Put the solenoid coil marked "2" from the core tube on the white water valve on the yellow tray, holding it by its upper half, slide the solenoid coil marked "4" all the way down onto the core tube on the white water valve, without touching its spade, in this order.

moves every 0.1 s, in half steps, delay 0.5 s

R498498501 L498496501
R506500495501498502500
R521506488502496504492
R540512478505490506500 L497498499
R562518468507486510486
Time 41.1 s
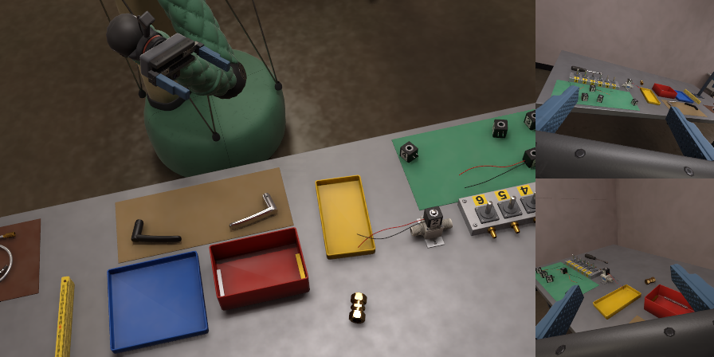C553 R447723482579507440442478421110e434820582 L603719605486507401402488513110e551765759

R576520459508484512500
R584522458508482514494
R586524457508482514500
R586526457508482514494
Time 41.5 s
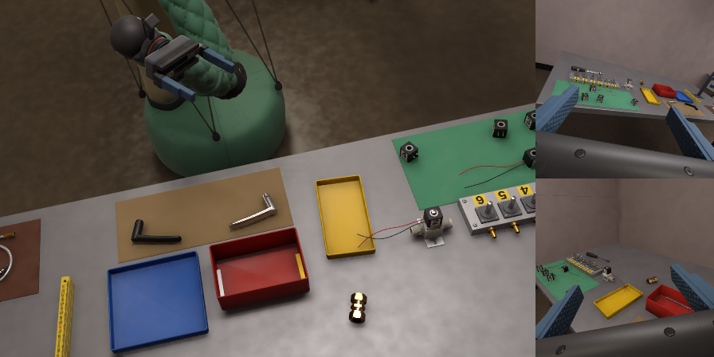C553 R451724480581510442445478420110e434819581 L603719605487507401402488513110e551765759

R584524458508482514500
R586526457508480514495
R584526458508482514500
R582528459508482514495
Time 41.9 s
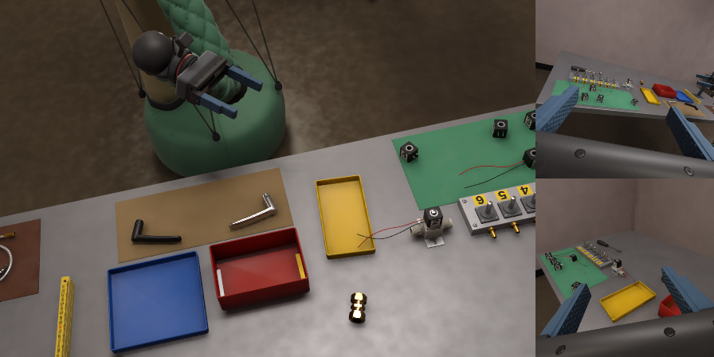C553 R469729471586521454458478412090e435817573 L603719605486507401402487513110e551765759

R584528458508482514500
R582528457508482514495
R581530460508482514500
R582532459508482514496
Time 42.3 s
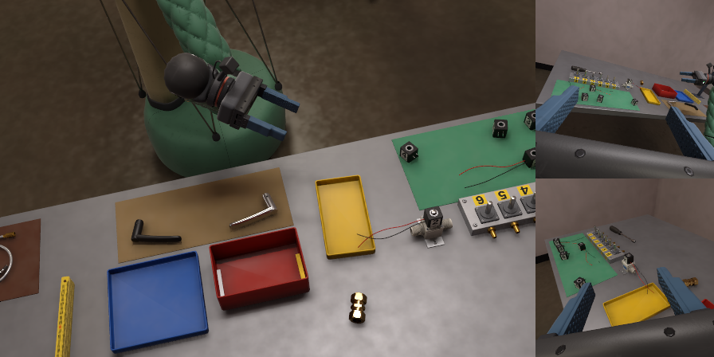C553 R486735463589532466471480406079e438812563 L603719605487507401402488513110e551765759

R581532460508484514500
R581534460508484514496
R579534461508482514500
R579534461508482514496
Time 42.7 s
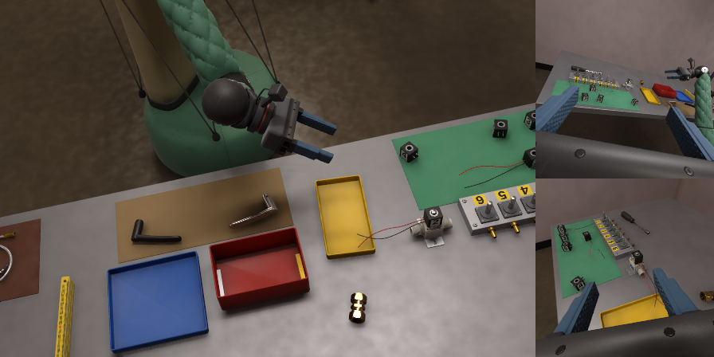C553 R505742453588543481487484402069e442805553 L603719605487507401402487513110e551765759

R575534462508484512500
R571532464508486512500
R557526470506488508500
R538514481502492505500
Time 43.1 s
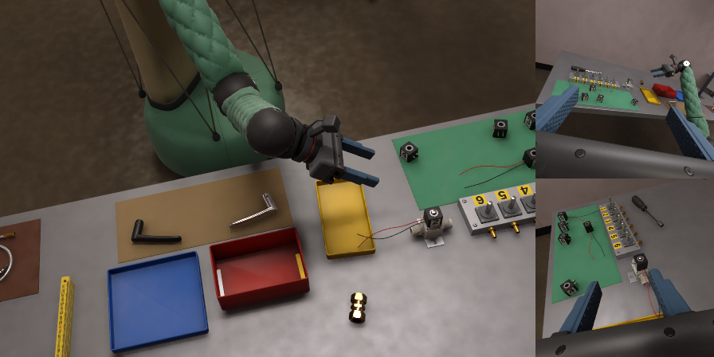C553 R526752443584555498504491400061e446796542 L603719605487507401402488513110e551765759

R520506491
L497496503
R499496503500500500500
hold
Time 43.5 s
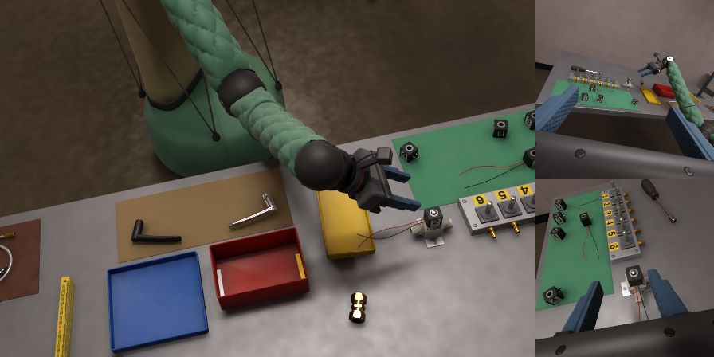C553 R543760434577562512517499401057e452783531 L603719605487507401402488513110e551765759

hold
hold
hold
R497492503
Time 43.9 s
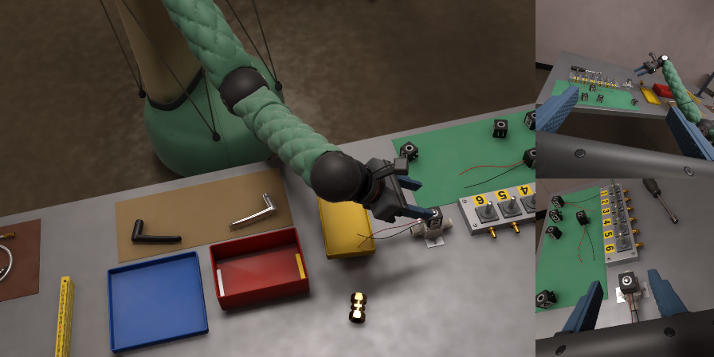C553 R546762432576563515519500402057e454778528 L603719605487507401402488513110e551765759

R497490503
hold
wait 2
R504508505
R511520506
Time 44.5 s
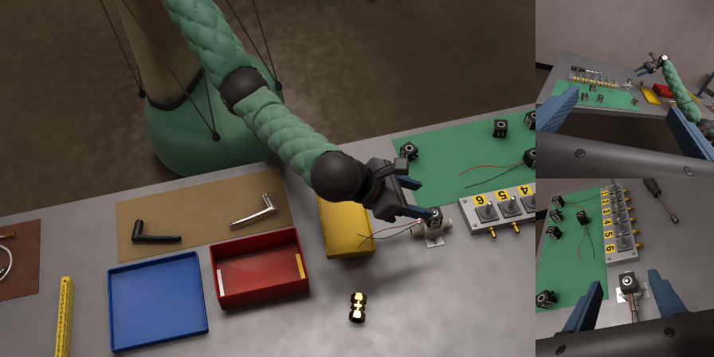C553 R546762432576563515519500402057e454778528 L603719605487507401402488513110e551765759

R518534507
R521542508e500504504
R521542508
R520538506
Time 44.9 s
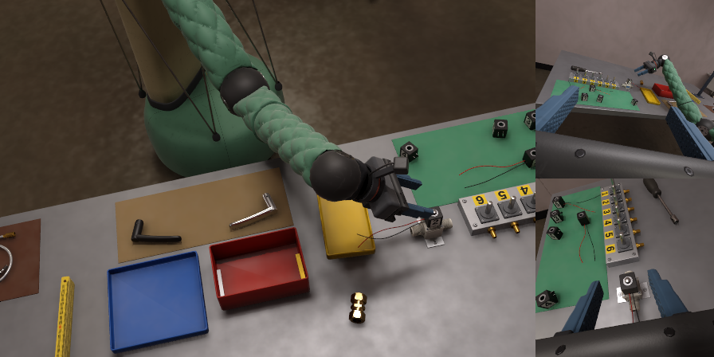C553 R547762432576563515519500402057e454778528 L603719605486507401402488513110e551765759

R518528507
R511518506
R504506505
hold
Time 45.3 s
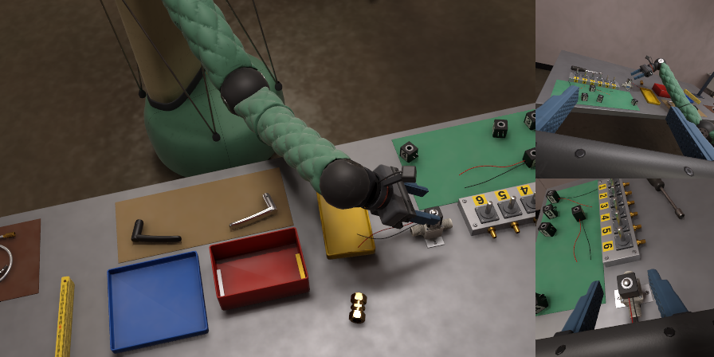C553 R551771433576564515520500402057e454779529 L603719605486507401402488513110e551765759

hold
R498496501498500501460
R498496501498500501460
R499496503500500500460
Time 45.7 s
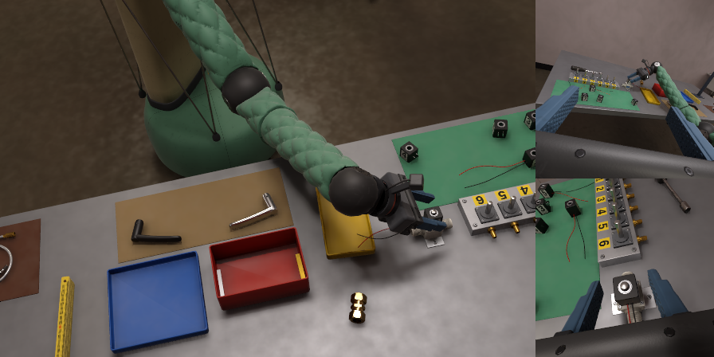C553 R554778434576563515520500402057e454781531 L603719605486507401402488513110e551765759

R499496503500500500460
R499496503500500500472
hold
hold
hold
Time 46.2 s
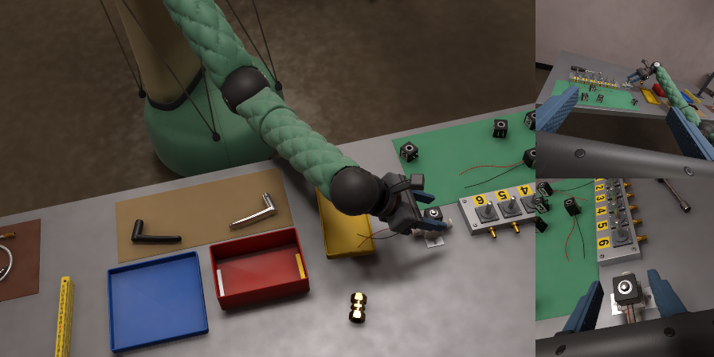C553 R554778434576564515520500402047e454781531 L603719605487507401402488513110e551765759

R499476503
R499458503
R499442503
R496436502500502500500
R489424500500510500500
R480418500500520500500
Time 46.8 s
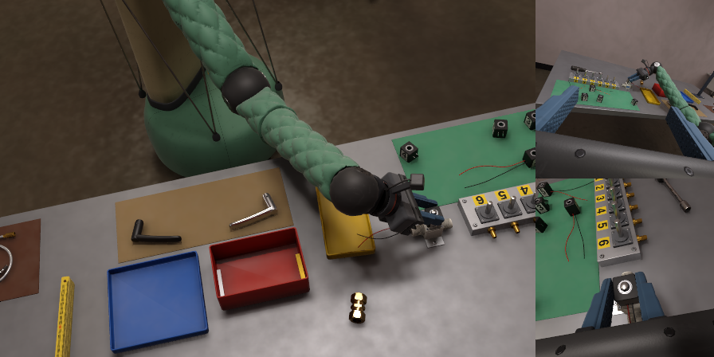C553 R554778434576564515520500402028e454781531 L603719605486507401402488513110e551765759

R473430499500530500500
R466450498500536500500
R466470498499536498500
R466480498499536498500
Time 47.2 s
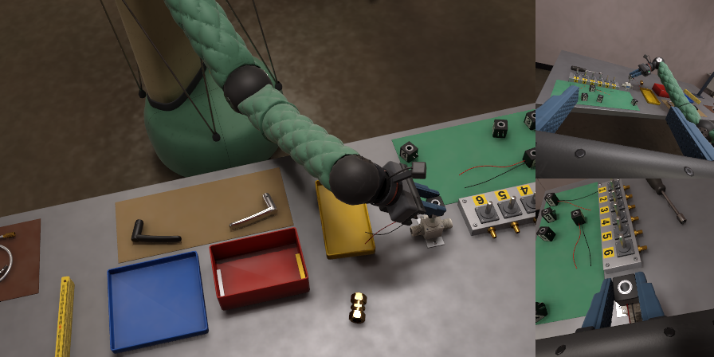C553 R554767434576564514519500402028e456778529 L603719605487507401402488513110e551765759

R463486497500536500500
R462488497500536500500
R464492498500536500500
R464494498500536500500e497522523
